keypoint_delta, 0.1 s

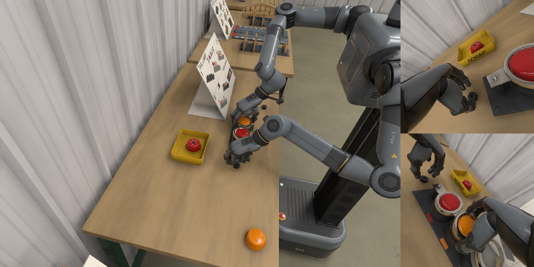R 220 703 847, 0 100 0, -98 0 -20, 67, tips 15 4 123, 28 92 124, 6 85 124, -14 43 56. L 170 727 640, -1 100 -1, 100 1 3, 36, tips 17 -20 123, 26 -73 124, 6 -73 124, -13 -40 67. Base. Camera 767, 2 68 74, 100 -3 0

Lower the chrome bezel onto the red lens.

R500503500506501501493501499t501495500i501507500m500508500r500500502 L500500500495500500504500500t500500500i500500500m500500500r500500500 B500500500
